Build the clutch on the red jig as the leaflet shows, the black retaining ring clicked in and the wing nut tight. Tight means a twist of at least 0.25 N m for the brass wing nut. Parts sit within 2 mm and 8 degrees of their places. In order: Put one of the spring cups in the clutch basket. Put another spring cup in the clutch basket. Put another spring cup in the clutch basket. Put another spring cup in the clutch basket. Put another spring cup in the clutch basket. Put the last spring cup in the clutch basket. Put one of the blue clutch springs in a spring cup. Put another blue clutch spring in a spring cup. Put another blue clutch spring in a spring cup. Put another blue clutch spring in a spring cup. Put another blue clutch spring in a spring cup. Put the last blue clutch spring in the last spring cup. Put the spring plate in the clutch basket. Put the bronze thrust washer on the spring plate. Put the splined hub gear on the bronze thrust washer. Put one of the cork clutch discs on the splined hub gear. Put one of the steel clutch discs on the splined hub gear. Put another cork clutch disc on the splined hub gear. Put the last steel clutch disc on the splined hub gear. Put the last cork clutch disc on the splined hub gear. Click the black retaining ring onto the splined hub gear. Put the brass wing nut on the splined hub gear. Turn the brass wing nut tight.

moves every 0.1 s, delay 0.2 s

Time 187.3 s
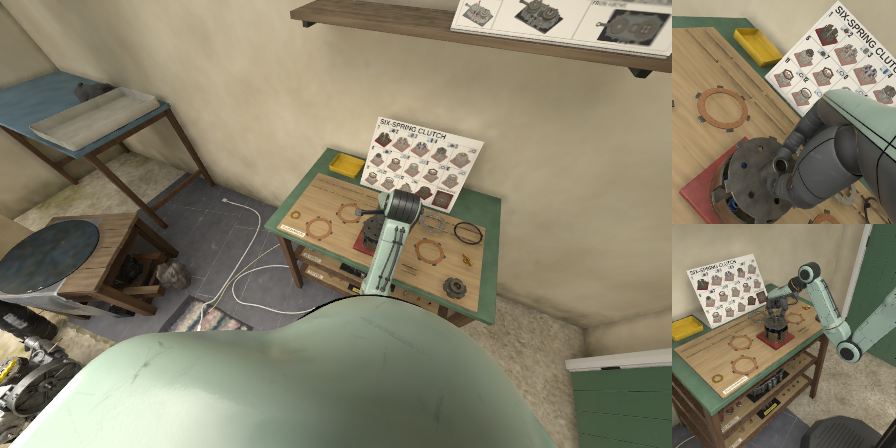C553 R541656363500600500518500598008t519537649i521575650m508554576r486552567e519662281

R500510502
R500507502
Rt502513497
hold
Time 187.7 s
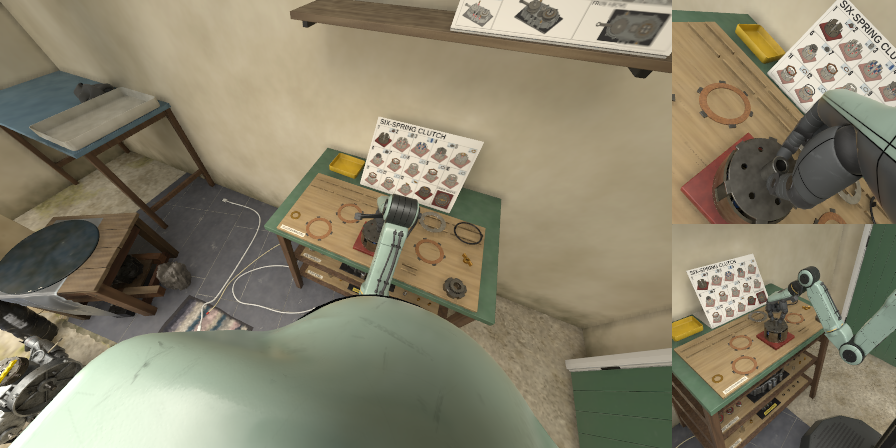C553 R541661363500600500518500598008t519537649i521575650m508554576r486552567e518663279

hold
hold
hold
R501500502
hold
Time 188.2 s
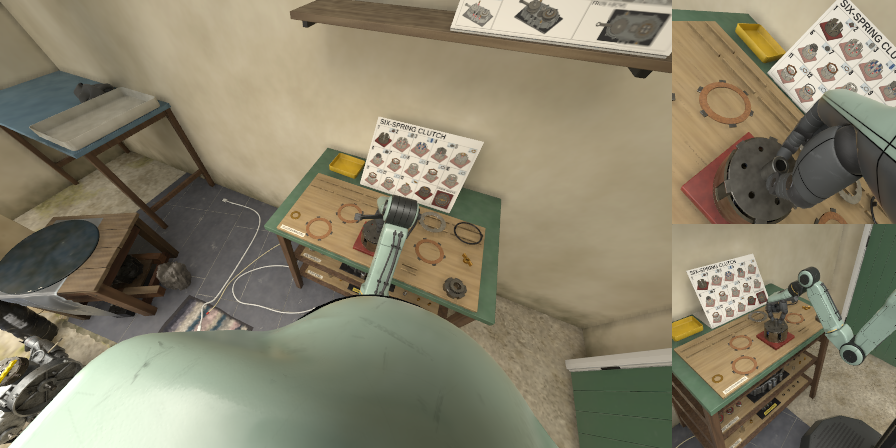C553 R541661363500600500518500598008t520537649i521575650m508554576r486552567e518663278

hold
hold
R500501502500499500500
R500502502
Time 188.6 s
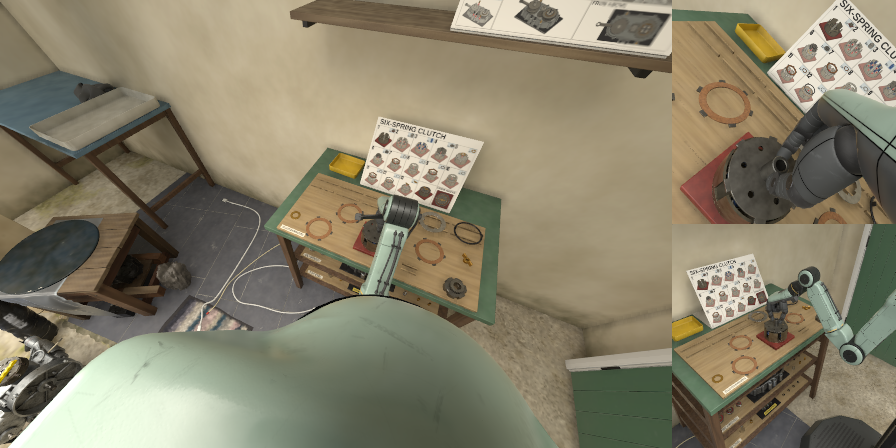C553 R541661363500600500518500598008t520537649i521575650m508554576r486552567e518663278

R500504502500499500500
R500506502
R500508502
R500509502
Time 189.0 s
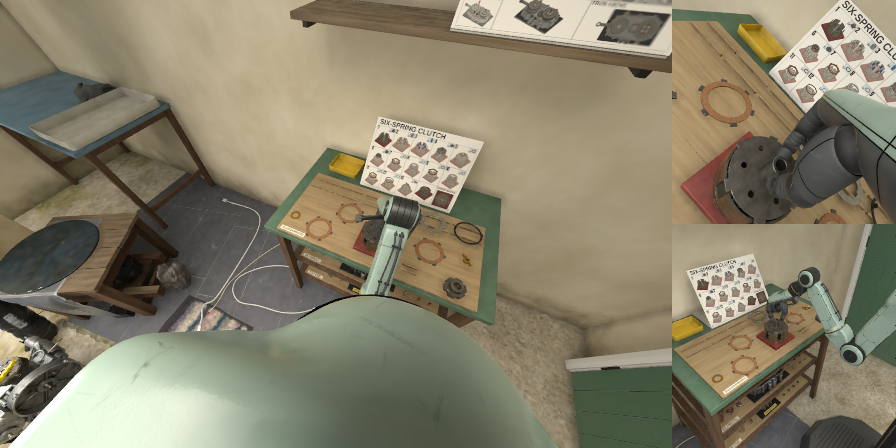C553 R541662363500600500517500599008t520537649i521575650m508554576r486552567e518663278

R500509502
R500509503
R500508503
R500507502
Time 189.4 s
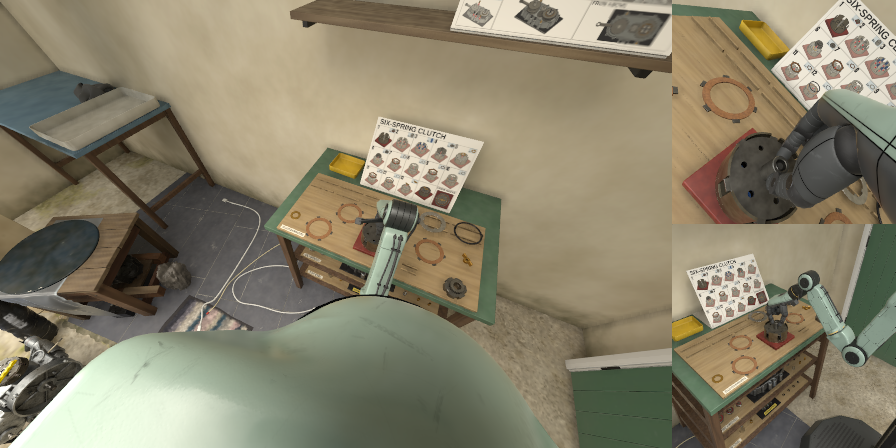C553 R541665363500600500517500599008t520537649i521575650m508554576r486552567e517664276

R500505502
hold
hold
R500502502t501509497i501491498
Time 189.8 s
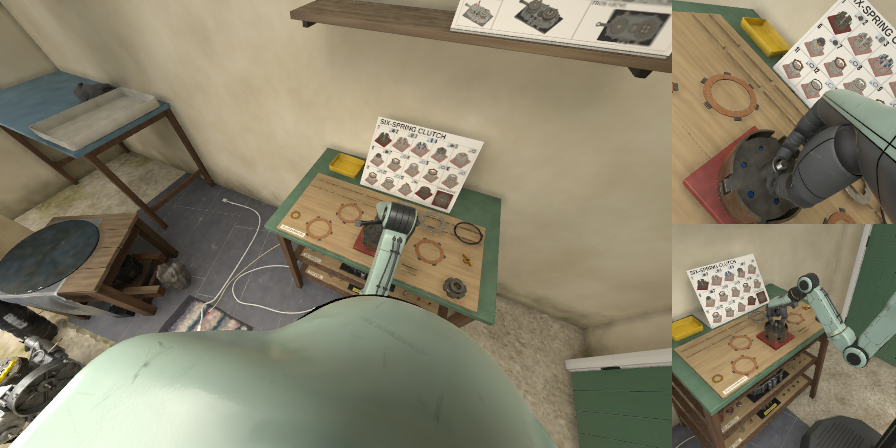C553 R541667363500600500517500599008t520537649i521575650m508554576r486552567e516664274

Rt500503499i500497499
Rt500499500i500501500
hold
Rt500499500
Ri500501500
